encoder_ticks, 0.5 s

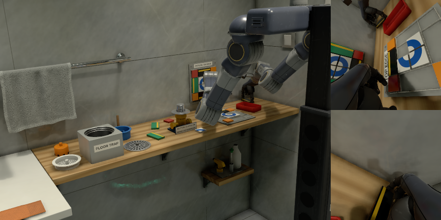R joints -4 49 53 55 -19 -57 -31, 645 -382 841, 0 0 -100, 98 -21 0, 54, tips 15 -1 125, 15 93 126, 6 44 70, -9 40 62, -21 39 56. L joints 11 34 -50 80 24 -60 -29, 560 -11 865, 32 17 -93, -47 88 0, 30, tips 14 -16 124, 15 -78 126, 6 -44 73, -10 -41 64, -22 -40 58. Torso joints 620. Base. Camera -811 1107 1400, 81 -50 -29, -54 -84 -5
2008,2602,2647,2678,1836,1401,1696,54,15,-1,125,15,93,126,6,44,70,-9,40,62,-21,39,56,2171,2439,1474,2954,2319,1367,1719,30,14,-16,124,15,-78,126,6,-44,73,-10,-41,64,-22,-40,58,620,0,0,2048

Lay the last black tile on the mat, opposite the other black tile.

1931,2533,2636,2893,2011,1173,1461,39,16,13,126,16,78,127,6,44,66,-10,40,58,-21,40,53,2174,2456,1585,2909,2190,1297,2016,30,14,-16,124,15,-78,126,6,-44,74,-10,-40,65,-21,-40,59,619,0,0,2048
